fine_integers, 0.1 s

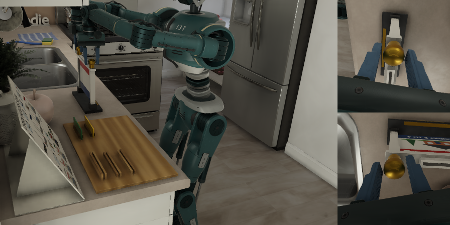R 469 -288 233, 0 1 -100, -28 96 1, 37. L 471 -67 232, -1 0 -100, 99 -14 -1, 37. Base. Camera 880 1464 696, -42 -81 -40, -90 44 6
46892,-28780,23280,-4479,31073,94,3677,47115,-6716,23239,-23686,-20530,177,3671,0,0,0

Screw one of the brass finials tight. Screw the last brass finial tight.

46902,-28771,23272,-2870,31304,88,3677,47133,-6701,23232,-24712,-19275,177,3671,4,0,0
